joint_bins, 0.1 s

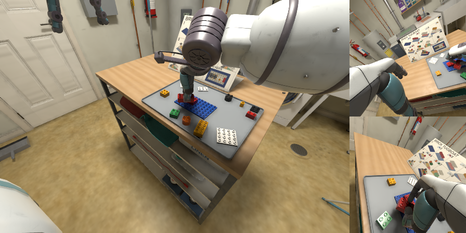R joints 135 16 -89 112 63 -77 74, 649 203 68, 0 1 -100, 90 44 0, 6, tips 24 41 133, 26 78 136, 9 56 80. L joints 46 90 35 118 93 -96 28, 536 496 300, 0 0 -100, -100 0 0, 119, tips 21 14 152, 30 -130 154, 6 -130 154. Torso joints 269. Camera 253 39 362, 64 35 -69, 48 -88 0

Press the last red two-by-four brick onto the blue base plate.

128 127 126 128 126 116 148 0 128 128 128 128 128 128 128 128 128 128 127 128 129 127 128 128 255 128 128 128 128 128 128 128 128 128 130
